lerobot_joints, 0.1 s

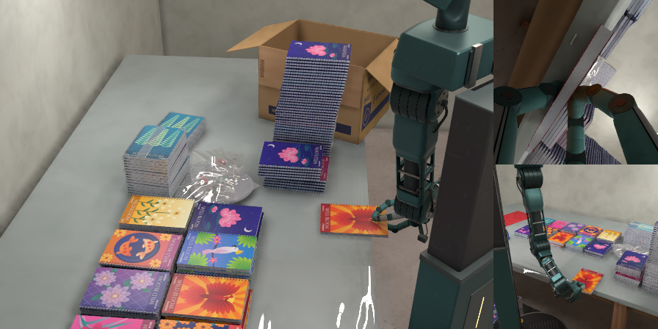R joints 77 6 74 27 -98 -123, 290 -175 18, 67 68 -30, 21 21 95, 5, tips 0 -21 151, 5 3 152, -5 3 152. Torso joints 715. Camera -687 1075 1215, 66 -51 -54, -62 -79 -1
{"j1.pos": 77.3, "j2.pos": 6.5, "j3.pos": 73.7, "j4.pos": 27.0, "j5.pos": -98.4, "j6.pos": -123.3, "grip.pos": 3, "thumb_x.pos": 0.0, "thumb_y.pos": -20.8, "thumb_z.pos": 150.9, "index_x.pos": 5.0, "index_y.pos": 2.9, "index_z.pos": 151.8, "middle_x.pos": -5.1, "middle_y.pos": 2.9, "middle_z.pos": 152.0, "t1.pos": 714.5}

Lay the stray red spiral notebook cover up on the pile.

{"j1.pos": 76.9, "j2.pos": 6.1, "j3.pos": 74.5, "j4.pos": 28.4, "j5.pos": -99.4, "j6.pos": -122.6, "grip.pos": 22, "thumb_x.pos": 0.0, "thumb_y.pos": 6.0, "thumb_z.pos": 135.2, "index_x.pos": -28.9, "index_y.pos": -17.0, "index_z.pos": 118.8, "middle_x.pos": 29.0, "middle_y.pos": -16.5, "middle_z.pos": 117.8, "t1.pos": 714.5}
